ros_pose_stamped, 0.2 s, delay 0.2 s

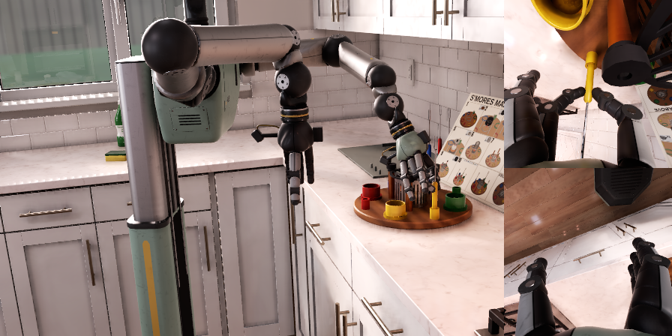R 338 -359 192, 0 0 -100, 0 100 0, 126, tips 0 -75 145, 23 74 147, 0 74 147, -23 74 147. L 656 -97 110, 44 -34 -83, 55 83 -5, 7, tips 0 14 144, 23 -78 145, 0 -11 146, -23 -84 143. Base. Camera 455 -1612 573, -16 95 -26, 99 15 -7
right_pose: {position: {x: 0.3380, y: -0.3589, z: 0.1924}, orientation: {x: -0.001, y: -1.000, z: 0.000, w: 0.001}}
right_gripper: {position: 0.1261}
right_thumb: {thumb_x: 0.0000, thumb_y: -0.0753, thumb_z: 0.1451}
right_index: {index_x: 0.0230, index_y: 0.0737, index_z: 0.1467}
right_middle: {middle_x: 0.0000, middle_y: 0.0737, middle_z: 0.1467}
right_ring: {ring_x: -0.0230, ring_y: 0.0737, ring_z: 0.1467}
left_pose: {position: {x: 0.6562, y: -0.0972, z: 0.1097}, orientation: {x: 0.268, y: 0.918, z: -0.108, w: 0.271}}
left_gripper: {position: 0.0074}
left_thumb: {thumb_x: 0.0000, thumb_y: 0.0142, thumb_z: 0.1442}
left_index: {index_x: 0.0230, index_y: -0.0776, index_z: 0.1449}
left_middle: {middle_x: 0.0000, middle_y: -0.0109, middle_z: 0.1459}
left_ring: {ring_x: -0.0230, ring_y: -0.0843, ring_z: 0.1429}
base: {forward: 0.0000, left: 0.0000, turn_left: 0.000}

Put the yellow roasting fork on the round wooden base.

right_pose: {position: {x: 0.3381, y: -0.3587, z: 0.1924}, orientation: {x: -0.001, y: -1.000, z: 0.001, w: 0.002}}
right_index: {index_x: 0.0230, index_y: 0.0736, index_z: 0.1468}
right_middle: {middle_x: 0.0000, middle_y: 0.0736, middle_z: 0.1468}
right_ring: {ring_x: -0.0230, ring_y: 0.0736, ring_z: 0.1468}
left_pose: {position: {x: 0.6567, y: -0.0974, z: 0.0955}, orientation: {x: 0.268, y: 0.918, z: -0.108, w: 0.272}}
left_gripper: {position: 0.0000}
left_thumb: {thumb_x: 0.0000, thumb_y: 0.0050, thumb_z: 0.1402}
left_index: {index_x: 0.0230, index_y: -0.0774, index_z: 0.1447}
left_middle: {middle_x: 0.0000, middle_y: 0.0041, middle_z: 0.1389}
left_ring: {ring_x: -0.0230, ring_y: -0.0886, ring_z: 0.1400}
